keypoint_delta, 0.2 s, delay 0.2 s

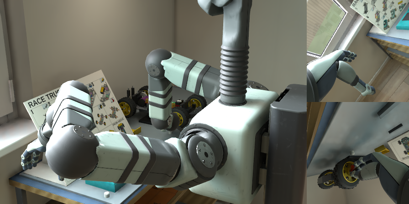R 72 692 1670, 48 2 88, -70 60 37, 3, tips 13 29 106, 21 46 105, 5 43 105, -8 36 47. L -276 558 1020, 0 100 -1, 77 -1 -63, 81, tips 13 16 99, 17 -95 101, 4 -96 102, -11 -96 99. Base. Camera 772, 0 35 94, 100 1 0

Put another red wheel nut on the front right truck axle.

R502500503497503503503498499t502513496i497491496m500496498r500500500 L500500500500500500500500500t500500500i500500500m500499500r500500501 B500500500
